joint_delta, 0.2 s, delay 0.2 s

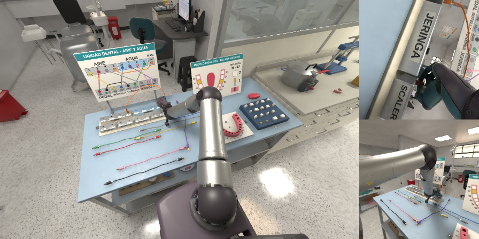R joints 22 77 31 76 -3 -38 -104, 797 -44 860, 70 -58 -41, 64 77 2, 0, tips 16 38 105, 18 59 107, 6 45 62, -10 43 56, -22 42 51. Torso joints 725. Base. Camera 15 128 1606, 60 -21 -77, -33 -94 0

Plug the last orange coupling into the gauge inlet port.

R500499499502501499500503t500496500i500503500m500500500r500500500l500500500 B500500500
